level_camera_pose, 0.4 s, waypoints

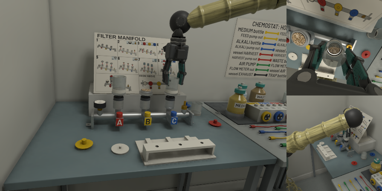R 141 156 773, 0 100 0, 98 0 22, 53. Camera 362, 2 29 96, 100 -8 0
R535539443500600500598500522053

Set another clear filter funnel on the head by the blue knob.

R535539443500600500598500522064
